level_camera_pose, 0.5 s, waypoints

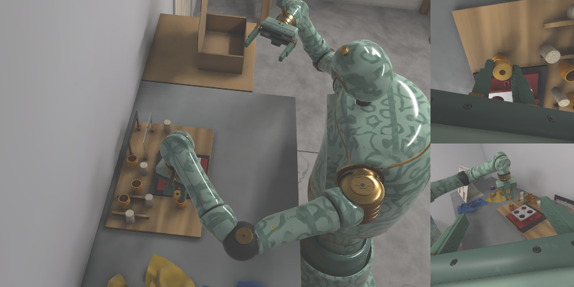R 206 908 1177, -52 12 -84, -85 1 53, 110. L -42 1136 786, 0 100 0, -90 0 43, 27. Camera 1234, 4 75 65, 100 -6 0
R551727544448512416415501553110 L489784446500600500410500543027

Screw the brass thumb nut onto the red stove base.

R552727544 L491784467500600500400500509000
